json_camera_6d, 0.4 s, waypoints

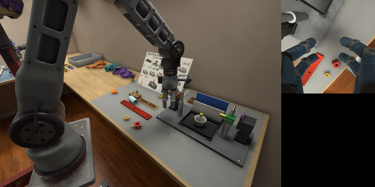R 141 43 628, 9 86 50, -24 50 -83, 46, tips 18 -31 146, 18 31 147, -18 31 146, -18 -31 146. Base. Camera 1291, -6 -85 -52
{"arm": {"position": [0.141, 0.043, 0.628], "rotation": [0.967, 0.049, -0.250, -0.240, 0.505, -0.829], "gripper": 0.046, "thumb": [0.018, -0.031, 0.146], "index": [0.018, 0.031, 0.147], "middle": [-0.018, 0.031, 0.146], "ring": [-0.018, -0.031, 0.146]}, "base": [0.000, 0.000, 0.000]}

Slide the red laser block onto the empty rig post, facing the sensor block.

{"arm": {"position": [0.003, 0.085, 0.657], "rotation": [0.993, -0.106, 0.047, 0.095, 0.508, -0.856], "gripper": 0.046, "thumb": [0.018, -0.031, 0.146], "index": [0.018, 0.031, 0.147], "middle": [-0.018, 0.032, 0.146], "ring": [-0.018, -0.031, 0.146]}, "base": [0.000, 0.000, 0.000]}
